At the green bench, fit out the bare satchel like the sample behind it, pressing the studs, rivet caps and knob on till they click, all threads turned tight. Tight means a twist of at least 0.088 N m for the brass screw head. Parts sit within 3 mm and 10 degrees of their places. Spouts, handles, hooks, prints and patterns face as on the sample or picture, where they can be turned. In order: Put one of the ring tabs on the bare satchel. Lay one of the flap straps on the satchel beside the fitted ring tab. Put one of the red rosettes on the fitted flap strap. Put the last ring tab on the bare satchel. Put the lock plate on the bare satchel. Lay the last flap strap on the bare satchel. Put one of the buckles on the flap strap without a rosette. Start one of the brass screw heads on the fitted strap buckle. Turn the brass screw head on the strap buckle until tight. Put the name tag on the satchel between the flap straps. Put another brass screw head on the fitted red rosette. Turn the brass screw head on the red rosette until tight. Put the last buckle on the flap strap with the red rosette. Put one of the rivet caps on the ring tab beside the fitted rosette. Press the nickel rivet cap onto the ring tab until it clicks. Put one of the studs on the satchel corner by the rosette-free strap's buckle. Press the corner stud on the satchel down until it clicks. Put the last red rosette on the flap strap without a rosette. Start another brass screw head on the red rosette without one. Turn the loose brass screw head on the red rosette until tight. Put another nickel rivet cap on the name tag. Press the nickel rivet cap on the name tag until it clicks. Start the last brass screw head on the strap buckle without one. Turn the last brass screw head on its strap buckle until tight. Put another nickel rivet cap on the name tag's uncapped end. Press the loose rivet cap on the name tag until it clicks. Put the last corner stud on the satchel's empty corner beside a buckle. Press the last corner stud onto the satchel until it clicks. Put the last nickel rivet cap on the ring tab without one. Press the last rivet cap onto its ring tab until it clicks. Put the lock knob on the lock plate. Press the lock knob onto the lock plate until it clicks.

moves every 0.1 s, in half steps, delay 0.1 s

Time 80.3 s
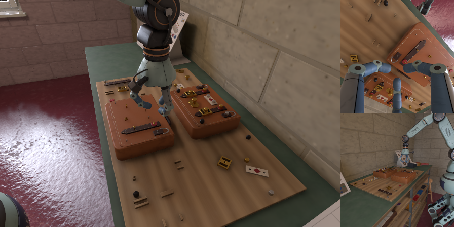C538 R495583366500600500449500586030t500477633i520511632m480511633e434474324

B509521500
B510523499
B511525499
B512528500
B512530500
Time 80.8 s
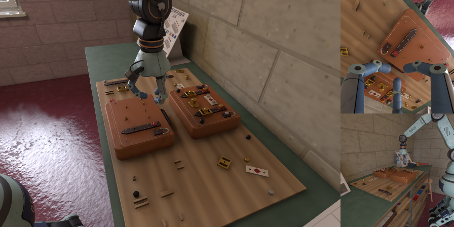C538 R492583379500600500449500586030t500477633i520511632m480511633e430474336

B513532500
B514534500
B515535500
B516536499
B516538499
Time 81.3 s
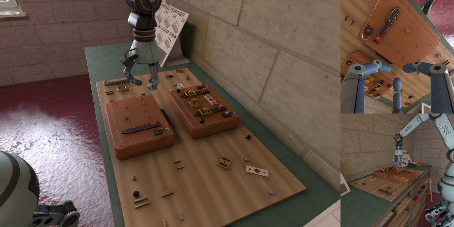C538 R485583399500600500449500586030t500477633i520511632m480511633e423474358

B516539500
B516539500
B517539500
B517540500
B517540500
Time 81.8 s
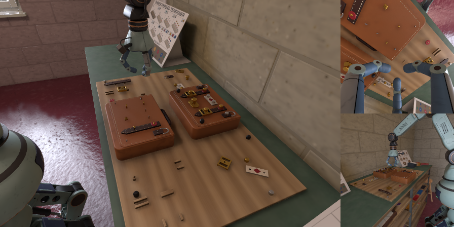C538 R479583419500600500449500586030t500477633i520511632m480511633e417474376

B517540499
B517540499
B517539500
B517538500
B516537500
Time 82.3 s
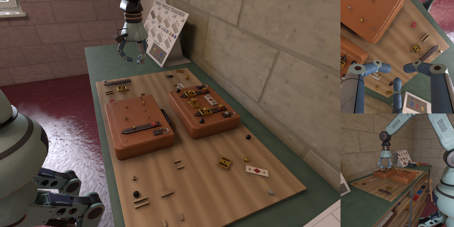C538 R472583441500600500449500586030t500477633i520511632m480511633e411474398

B515536499
B514535499
B514533500
B513531500
B513529500
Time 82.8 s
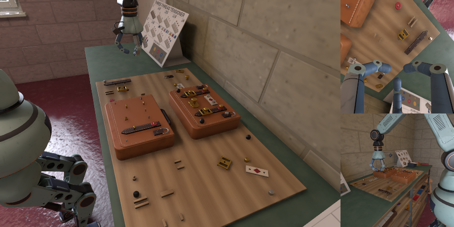C538 R465583463500600500449500586030t500477633i520511632m480511633e403474421

B512527500
B510524500
B509522499
B508520499
B508518500
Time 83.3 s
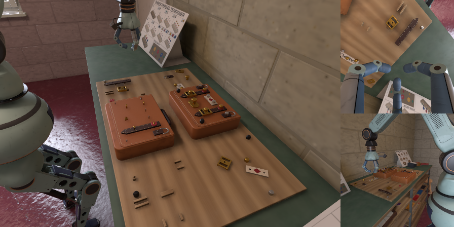C538 R462583475500600500449500586030t500477633i520511632m480511633e400474432

B507515500
B505512500
B503509500
B502505500
B501502500
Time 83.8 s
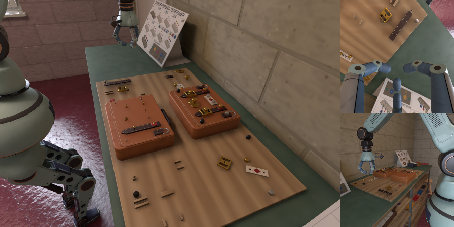C538 R459583482500600500449500586030t500477633i520511632m480511633e397474441

hold
hold
hold
hold
R503502499t500499500
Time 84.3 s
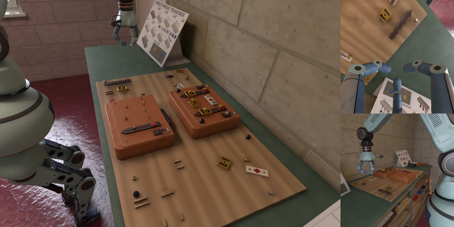C538 R460583482500600500449500586030t500477633i520511632m480511633e397474441

R514508500500506500500
R532518500500512500500
R550530501500518500500
R565538501500524500500
R574542502500530500500
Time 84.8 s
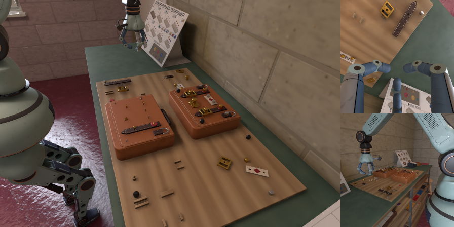C538 R470589482499600500461500592030t500476633i520511632m480511633e406479444

R579546501500534500500
R582546501501534498500
R582548501499534497500
R582546501499532497500
R582546501501532498500
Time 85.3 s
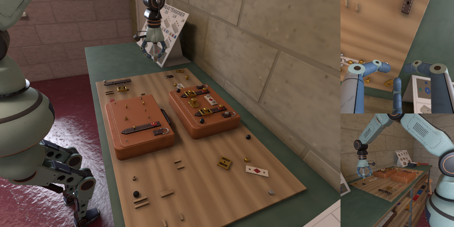C538 R489600482499600499488501599031t500476633i520511632m480511633e420492448

R575542501501530498500
R563538500499528497500
R548528501498522499500
R533518501500516500500
R517510500
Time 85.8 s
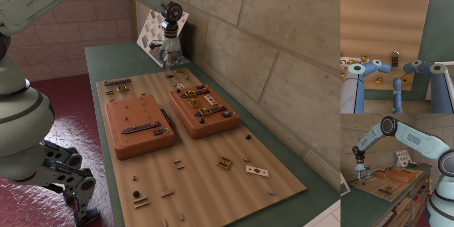C538 R506610483499600499514501599031t500476633i520511632m480511633e434512450

R504504501501502498500
R500500500
hold
R500502500
R499512497
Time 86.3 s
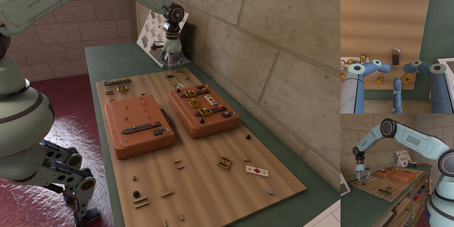C538 R507611483500600500515501599031t500476633i520511632m480511633e434512450

R499524497
R501530496500502500500
R501532496
R499532497
R499532497
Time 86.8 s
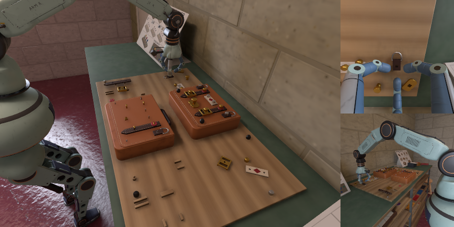C538 R507617482499600499516501599031t500476633i520511632m480511633e436515450

R500524500
R500514500
hold
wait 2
R500504500
R500508500
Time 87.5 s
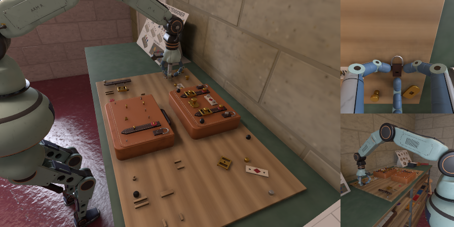C538 R507622482500600500516501599030t500476632i520511632m480511632e437518451

R500500500
Ri501501501m499501501
hold
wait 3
Rt500505500i496498500m504498500
hold
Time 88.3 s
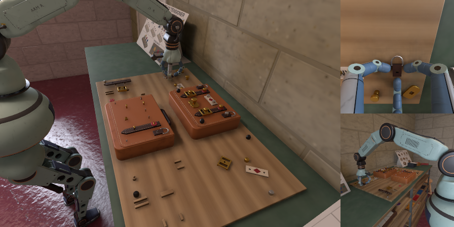C538 R507622482500600500516501599031t500476633i520512633m480512633e437518451

Rt500505500i496497500m504497500
Rt500504500i496497500m504497500
Rt500503500i496497500m504497500
Rt500498500i499500500m505498500
Rt500500499i498499499m502499499
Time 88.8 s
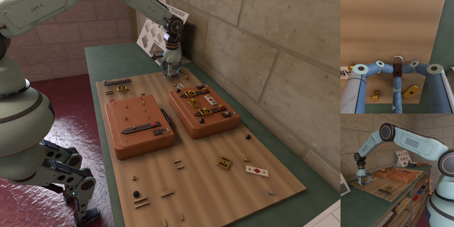C538 R507622482500600500516501599020t500482633i516509633m485508633e437517451

R501504498t500503498i495497497m503498497
Rt500506497i493496495m505497495
Rt500505497
R500502500i493495496m505498498
hold
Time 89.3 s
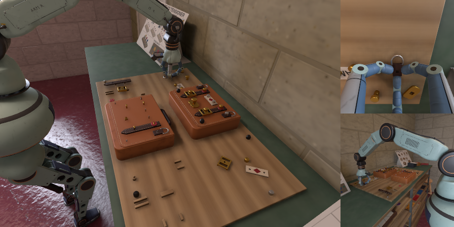C538 R507622481499600499516501599017t500482632i515509632m487507631e437518451

R500502500t500504498i494495497
hold
R500504500
hold
hold
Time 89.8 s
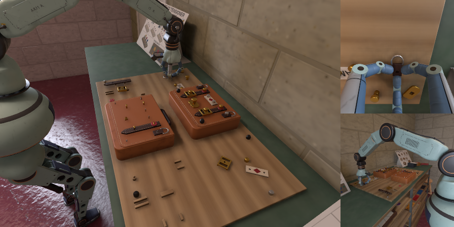C538 R507622482500600500516501599016t500482632i514509632m488507632e437518451

hold
R500494500
R498484496500502500500
R491474482500514500500
R483470464500528500500
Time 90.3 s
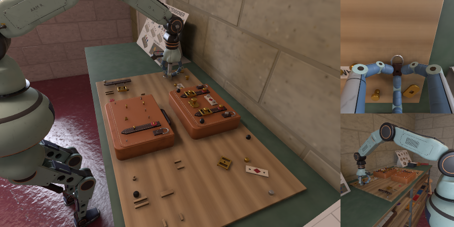C538 R507620481499600500518501598016t500482632i514509633m488507632e436514449

R478472451500544500500
R475478444500560500500
R474482443499570502500
R474484443499576502500
R473484440500580500500
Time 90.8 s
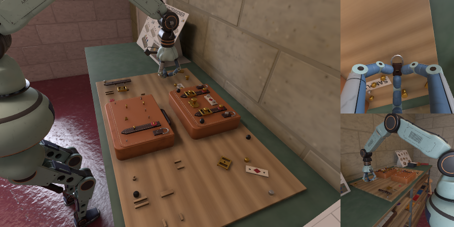C538 R501614469500600500558500582016t500482632i514509633m488507632e432504444

R472484442500582500500
R472484442499580502500i494494496m504499498
R473486440501580503500
R475486441502580501500
R472484442500582500500
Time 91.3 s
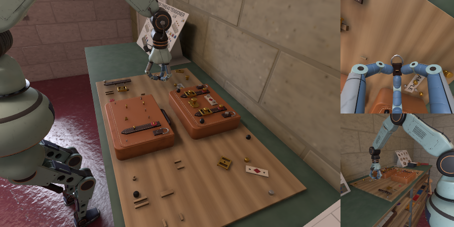C538 R494610452499600500598501520016t500482632i514509633m488507632e427494436

R472484442499580502500
R474484443499580502500
R474486443500580500500
R472486442500580500500
R473484440500582500500
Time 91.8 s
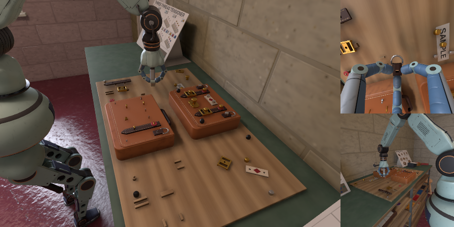C538 R486605435500600501581501441016t500482632i514509633m488507632e419484427

R474484443500580500500
R472486442500580500500
R472486442499580502500
R474486443499574502500
R478486448500564500500
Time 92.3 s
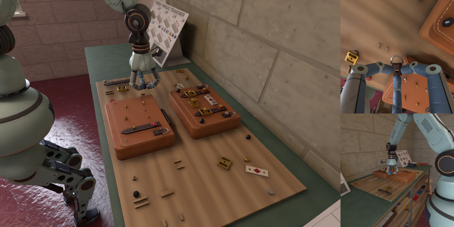C538 R480602421501600501525501403016t500482632i514509633m488507632e414480422

R481488460500550500500
R488492475500536500500
R495498489500520500500i494494495m503500499
R499500497
hold
